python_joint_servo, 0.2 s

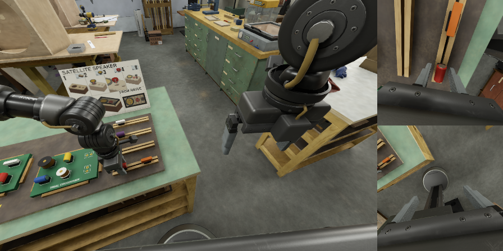R joints 139 29 -82 143 -66 49 -141, 277 -154 344, 0 0 -100, 0 -100 0, 110. L joints 101 36 -119 129 -67 -7 -75, 403 243 44, 0 0 -100, -97 -26 0, 42. Torso joints 811. Base. Camera 129 -6 585, 66 -5 -75, -8 -100 0
right.servo_j([2.429, 0.498, -1.439, 2.503, -1.147, 0.851, -2.457])
right.gripper.move(0.110)
left.servo_j([1.761, 0.621, -2.071, 2.252, -1.166, -0.120, -1.314])
left.gripper.move(0.042)
torso.move(0.811)
base.move(0.000, 0.000, 0.000)

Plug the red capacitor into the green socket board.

left.servo_j([1.761, 0.621, -2.071, 2.251, -1.166, -0.119, -1.316])
left.gripper.move(0.002)
base.move(0.000, 0.000, -0.001)
